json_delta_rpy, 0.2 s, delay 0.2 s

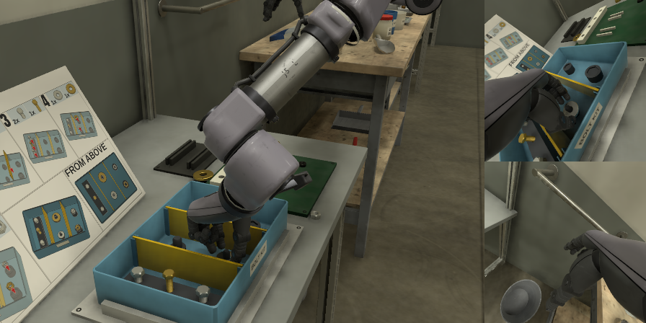R 390 -270 242, 0 0 -100, 100 0 0, 96, tips 15 -12 123, 26 105 124, 5 106 125, -16 106 122, -40 102 103. L 183 631 38, 1 -1 -100, -86 51 -1, 34, tips 15 -23 124, 23 -71 125, 5 -71 126, -11 -40 66, -27 -37 60. Base. Camera -91 1225 513, 35 -83 -44, -92 -38 0

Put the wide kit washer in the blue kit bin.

{"left": {"position": {"x": 0.3, "y": -1.0, "z": 14.3}, "rotation": {"roll": 0.5, "pitch": 2.5, "yaw": -3.4}, "grip": 0.45, "thumb": {"thumb_x": -0.1, "thumb_y": 5.6, "thumb_z": 0.0}, "index": {"index_x": 0.1, "index_y": -6.5, "index_z": 0.0}, "middle": {"middle_x": 0.0, "middle_y": -6.0, "middle_z": 0.0}}}
